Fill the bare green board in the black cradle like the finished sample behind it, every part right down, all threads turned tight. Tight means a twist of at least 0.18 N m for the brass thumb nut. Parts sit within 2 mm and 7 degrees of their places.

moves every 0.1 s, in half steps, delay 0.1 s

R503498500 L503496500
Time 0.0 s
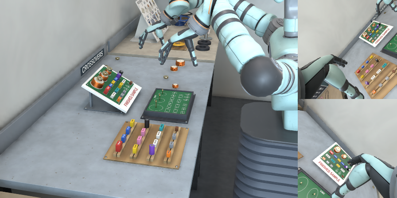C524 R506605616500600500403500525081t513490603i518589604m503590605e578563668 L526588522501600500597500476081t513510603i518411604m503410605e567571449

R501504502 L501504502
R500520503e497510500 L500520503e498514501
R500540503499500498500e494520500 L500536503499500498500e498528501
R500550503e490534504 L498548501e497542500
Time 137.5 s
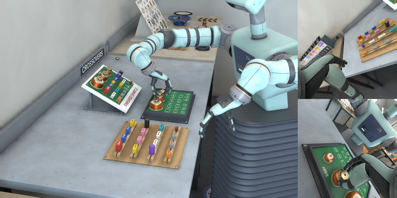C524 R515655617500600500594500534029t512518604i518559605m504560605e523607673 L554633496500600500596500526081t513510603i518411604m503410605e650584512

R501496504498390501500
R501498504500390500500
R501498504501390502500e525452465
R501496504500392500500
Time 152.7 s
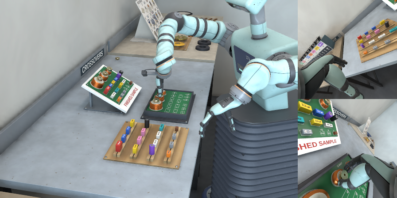C524 R514655618500600500495500600030t512518605i518560605m504560605e530588662 L554633496500600500597500526081t513510603i518411604m503410605e650584512

hold
hold
R503498503
hold
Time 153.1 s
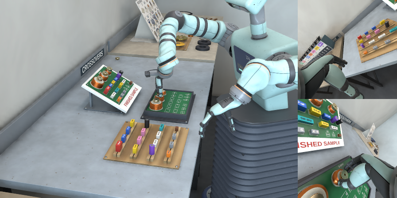C524 R514655617500600501488499599029t512518605i518560605m504560605e530588662 L554633496500600500596500526081t513510603i518411604m503410605e650584512

R501498504498502501500t500506500i500495500m500495500
R500498503498504501500
R501496502500504500500t500501500i500495500m500495500
Ri500495500m500495500
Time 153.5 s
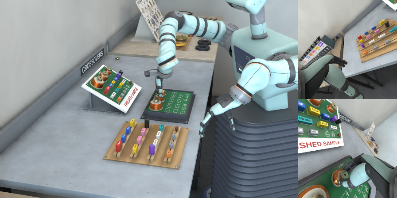C524 R514655617500600500490500600023t512521605i518556605m504556605e530588662 L554633496500600500596500526081t513510603i518411604m503410605e650584512

R500498503i500495500m500495500
Ri500498500m500495500
Rt501507499i500496499m500499499
Rt502519495i500490496m500496498
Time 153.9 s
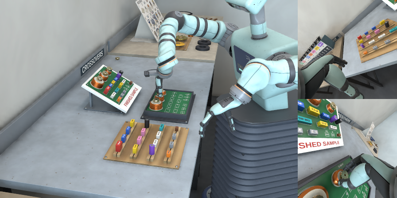C524 R514655617500600500491500600022t512519605i518554606m504552606e530588662 L554633496500600500596500526081t513510603i518411604m503410605e650584512

Rt503528490i499484493m500493496
Rt503522493i499487495m500494497
Rt503521493i499486495m500493497
hold
R503496503500508500500t504521493
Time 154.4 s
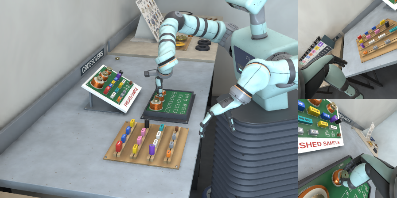C524 R514655617500600500491500600018t511522604i517553605m503553605e530588662 L554633496500600500596500526081t513510603i518411604m503410605e650584512

R503496503500522500500
R500496503500530500500
R500498503498532501500
R503498503498530501500t505522493i499485495m501492497
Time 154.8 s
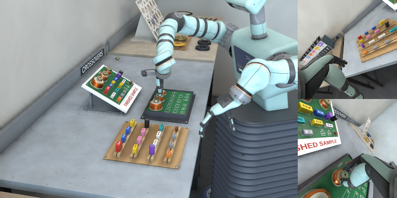C524 R514655617500600501504499600018t511522604i518553605m503553605e530589661 L554633496500600500596500526081t513510603i518411604m503410605e650584512

R503496503500526500500t506525491i499483494m501491497
R501498502500524500500t505521493i499486495m500493497
R501498502500522500500m500493497
R503498503500522500500t506524492i499484494m500491497
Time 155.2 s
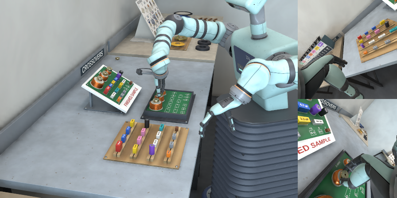C524 R514655617500600500525500597018t510523604i518553605m504553605e530591661 L554633496500600500596500526081t513510603i518411604m503410605e650584512

R501498502500520500500t507526490i499482493m501491496
R501498502499520498500t507529488i499480492m501490496
R503498503498520501500
R501498504498520501500
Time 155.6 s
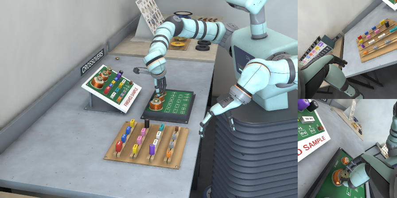C524 R514655617500600500541500591017t511523604i516553605m504552605e529594661 L554633496500600500596500526081t513510603i518411604m503410605e650584512

R501498502500518500500
R501498502500514500500
hold
hold
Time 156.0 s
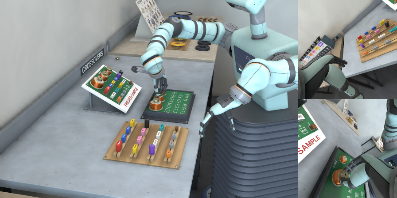C524 R514655617500600500552500586018t511523604i515553605m504553605e528595662 L554633496500600500596500526081t513510603i518411604m503410605e650584512

R503498503500508500500
R503498503500516500500
R503498503499520498500
R501498504500520500500
